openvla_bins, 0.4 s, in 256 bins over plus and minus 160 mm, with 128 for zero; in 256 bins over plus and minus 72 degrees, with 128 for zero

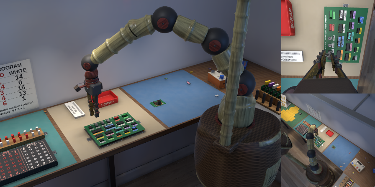R -231 97 1664, 3 87 49, 58 39 -72, 18. Base. Camera 990, -1 -87 -49

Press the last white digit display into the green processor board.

110 155 125 129 132 130 0 128 128 128
